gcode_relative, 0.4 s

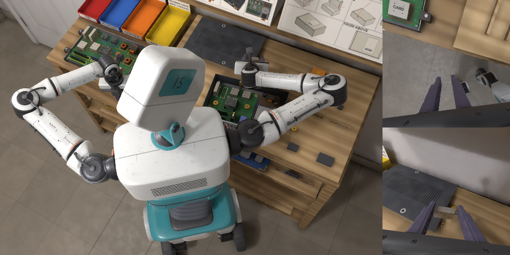R 507 -388 100, 74 -28 -61, -35 -94 0, 58. L 421 170 107, -1 0 -100, -25 -97 0, 26. Base. Camera -433 -78 1448, 45 1 -89, -18 -98 -10

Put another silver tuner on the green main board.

T1 G91 G1 X-25.4 Y46.0 Z4.5 A-0.2 B0.0 C16.1 S47.9
